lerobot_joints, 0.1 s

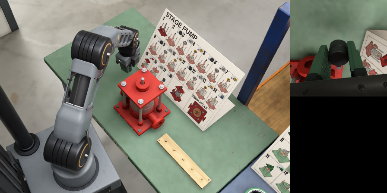R joints -41 40 95 1 44 106, 430 329 74, 0 1 -100, 91 42 1, 31. Torso joints 498. Base. Camera 45 -479 1254, 27 46 -85, 88 -48 2
{"j1.pos": -41.4, "j2.pos": 40.4, "j3.pos": 95.0, "j4.pos": 0.7, "j5.pos": 44.0, "j6.pos": 106.2, "grip.pos": 32, "t1.pos": 497.6, "forward.pos": 0.0, "left.pos": 0.0, "turn_left.pos": 0.0}

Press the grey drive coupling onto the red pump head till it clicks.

{"j1.pos": -39.7, "j2.pos": 31.6, "j3.pos": 98.9, "j4.pos": 0.7, "j5.pos": 48.9, "j6.pos": 98.8, "grip.pos": 0, "t1.pos": 497.7, "forward.pos": 0.0, "left.pos": 0.0, "turn_left.pos": 0.0}
